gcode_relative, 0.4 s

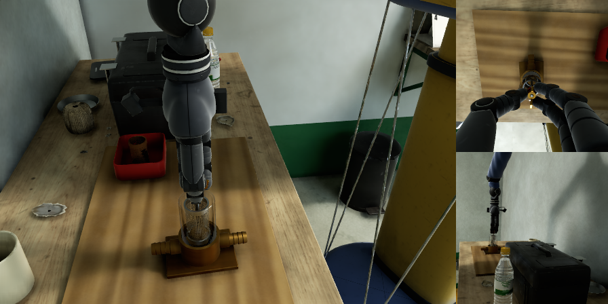R 730 68 171, 0 0 -100, -40 -92 0, 9, tips 0 -20 177, 15 13 178, -15 11 178. Camera 892 490 531, -38 -74 -56, -88 47 -1

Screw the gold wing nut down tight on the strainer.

G91 G1 X-0.4 Y0.3 Z-0.2 A0.0 B0.0 C0.0 S0.0
M100 (thumb) 0.0 22.4 -10.4
M100 (index) 0.0 -15.5 -8.1
M100 (middle) 0.0 -16.6 -8.5
